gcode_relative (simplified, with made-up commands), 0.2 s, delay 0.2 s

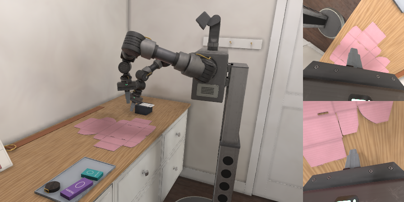R 635 -215 78, 26 11 -96, 96 -12 24, 0. L 508 190 273, -12 2 -99, 93 35 -11, 0. Base. Camera -19 1547 708, 26 -92 -28, -96 -28 4

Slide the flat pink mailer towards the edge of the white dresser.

T1 G91 G1 X0.3 Y0.2 Z-0.3
T2 G91 G1 X28.3 Y12.5 Z-28.4 A-0.7 B1.5 C21.5 S0.4
